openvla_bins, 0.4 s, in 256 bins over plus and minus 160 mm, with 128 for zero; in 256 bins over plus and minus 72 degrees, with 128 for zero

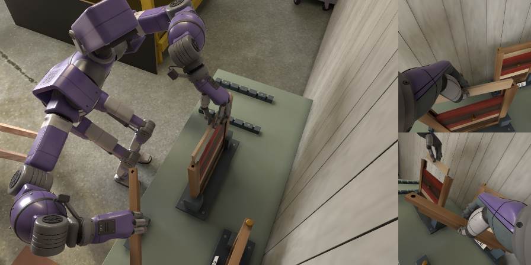R -179 243 781, 24 29 93, 96 -21 -18, 18, tips 16 29 125, 22 62 126, 4 62 125, -13 64 121. L 41 -30 852, -6 82 57, -93 -25 27, 3, tips 13 -39 124, 22 -56 127, 4 -58 127, -13 -60 123. Base. Camera 1818, 0 -53 -85

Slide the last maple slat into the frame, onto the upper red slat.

128 128 128 128 128 128 7 128 128 128 128 128 128 128 128 128 128 128 128 128 129 130 126 124 125 0 128 128 128 128 128 128 128 128 128 128 128 128 128 128 128
